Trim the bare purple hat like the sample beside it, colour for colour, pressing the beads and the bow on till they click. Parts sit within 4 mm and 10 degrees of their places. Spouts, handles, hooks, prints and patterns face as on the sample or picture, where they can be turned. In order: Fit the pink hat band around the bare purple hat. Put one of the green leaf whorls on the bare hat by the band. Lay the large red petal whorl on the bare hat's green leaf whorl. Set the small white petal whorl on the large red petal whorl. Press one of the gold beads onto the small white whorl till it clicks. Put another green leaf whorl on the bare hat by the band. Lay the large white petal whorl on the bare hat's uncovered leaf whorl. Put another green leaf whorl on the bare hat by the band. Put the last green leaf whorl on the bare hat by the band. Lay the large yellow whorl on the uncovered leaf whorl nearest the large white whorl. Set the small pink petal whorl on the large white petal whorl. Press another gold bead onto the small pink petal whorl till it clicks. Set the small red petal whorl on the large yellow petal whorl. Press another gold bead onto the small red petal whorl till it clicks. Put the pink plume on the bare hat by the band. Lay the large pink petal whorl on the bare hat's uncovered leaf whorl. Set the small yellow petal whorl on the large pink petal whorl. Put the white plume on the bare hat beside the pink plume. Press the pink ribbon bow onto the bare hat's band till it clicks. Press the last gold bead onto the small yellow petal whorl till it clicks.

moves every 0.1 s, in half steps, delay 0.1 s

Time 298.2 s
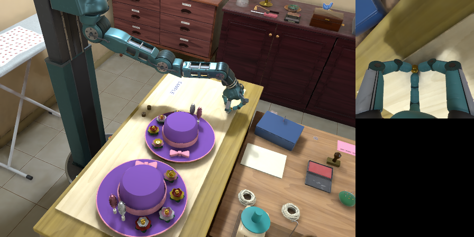C542 R576748540505600500400505500015t500485637i514508637m486508636e491692555

Rt500499500i499500500m501500500
Rt500501498i497498497m503498498
Rt500503497i495497495m505497496
Rt500505496i493496494m507496494
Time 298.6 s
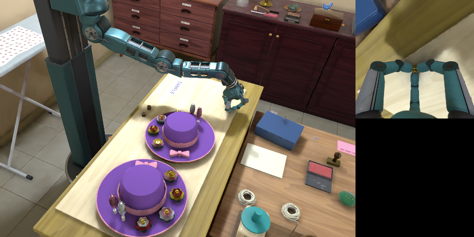C542 R576747540505600500400505500011t500486636i512507637m488507637e491692555

Rm506496495
Rt500504498i494496496
hold
hold
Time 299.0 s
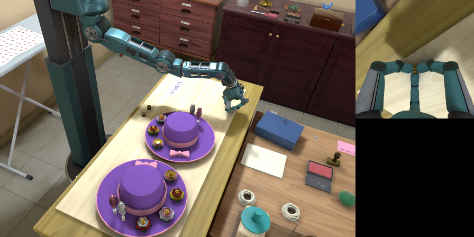C542 R576748540505600500400505500010t500487635i512507636m488507636e491692555

R495478496
R491456488500502503500
R473444467501504506500
R452440444501506508500
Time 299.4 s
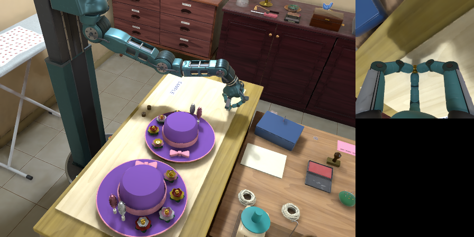C542 R575742538504600500400504500010t500487636i512507636m488507636e491692554

R435446430501508508500
R432446428501508506500
R430448430500508503500
R429448431499508502500
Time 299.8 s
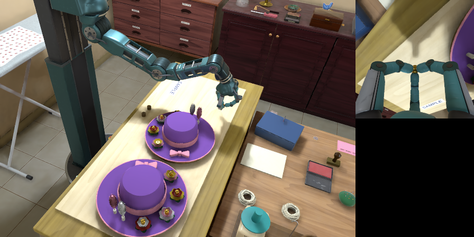C542 R561730523500600500400500506010t500487636i512507636m488507636e487697547

R428448433499508502500
R426448432502508501500
R426448432502510501500
R424454432500510503500
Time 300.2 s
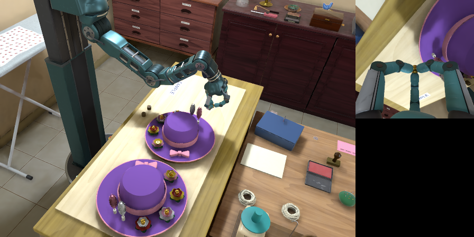C542 R545718509501600500401501512010t500487636i512507636m488507636e482700538

R420470434500510503500
R415488433500512500500
R412500431500514500500
R411504432500512500500
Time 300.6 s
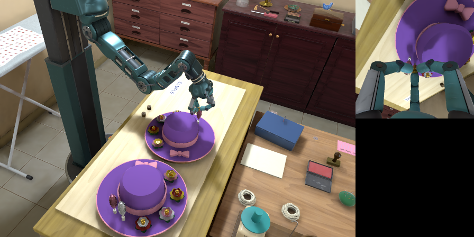C542 R528713495501600500402501521010t500487636i512507636m488507636e474702528

R408504436498512499500
R409506438496514495500
R408510440496514495500
R408518443500514497500
